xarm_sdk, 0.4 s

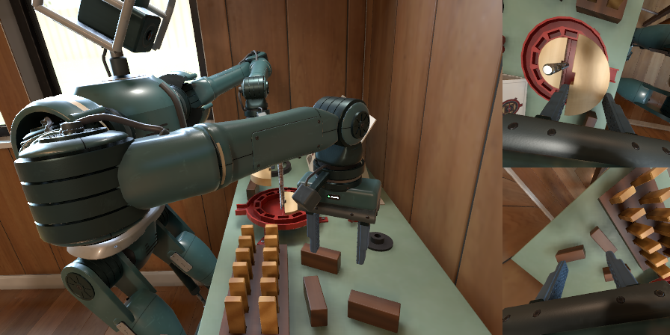R 497 -202 169, 0 1 -100, -97 26 0, 62. L 296 143 170, 3 -17 -98, -99 -16 0, 55. Base. Camera 487 -607 480, -26 89 -38, 97 24 -10
right.set_servo_cartesian([496.6, -202.2, 168.6, 179.9, 0.4, -105.2])
right.set_gripper_position(478)
left.set_servo_cartesian([296.3, 143.3, 169.8, 179.9, -10.1, -80.5])
left.set_gripper_position(424)
base.move(0.0, 0.0, 0.0)

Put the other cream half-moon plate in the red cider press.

right.set_servo_cartesian([496.6, -202.1, 168.6, 179.9, 0.5, -105.2])
left.set_servo_cartesian([307.7, 144.7, 99.7, 179.8, -10.4, -80.0])
left.set_gripper_position(316)
base.move(-0.2, 0.1, 0.0)
